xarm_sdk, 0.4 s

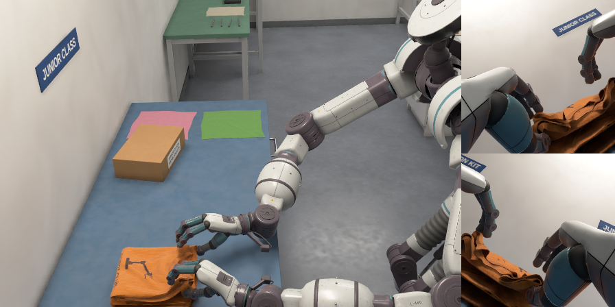R 872 259 885, 82 23 -53, 51 14 85, 38, tips 21 28 153, 30 87 155, 6 87 155. L 874 417 885, 81 -24 -53, -51 15 -85, 38, tips 21 -29 153, 30 -87 154, 6 -88 155. Base. Camera 687 1425 1892, 3 -86 -51, -100 -2 -4
right.set_servo_cartesian([871.6, 259.4, 884.5, 122.0, -0.1, 105.5])
right.set_gripper_position(274)
right.move_thumb(21.3, 28.5, 153.5)
right.move_index(30.0, 87.1, 155.0)
right.move_middle(5.7, 87.4, 154.7)
left.set_servo_cartesian([874.5, 416.8, 885.1, -122.3, 0.2, -106.3])
left.set_gripper_position(273)
left.move_thumb(21.4, -28.7, 152.9)
left.move_index(30.0, -87.2, 154.5)
left.move_middle(5.9, -87.5, 154.5)
base.move(0.0, 0.0, 0.0)

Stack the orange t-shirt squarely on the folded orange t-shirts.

right.set_servo_cartesian([845.8, 256.2, 884.3, 122.3, -0.2, 105.5])
right.set_gripper_position(272)
right.move_thumb(21.2, 28.8, 153.4)
right.move_index(30.1, 87.1, 155.0)
right.move_middle(5.8, 87.4, 154.7)
left.set_servo_cartesian([847.6, 418.2, 884.9, -122.8, 0.0, -106.3])
left.set_gripper_position(274)
left.move_thumb(21.2, -28.8, 152.8)
left.move_index(29.9, -87.2, 154.9)
left.move_middle(5.9, -87.7, 154.5)
base.move(0.1, 0.0, 0.0)
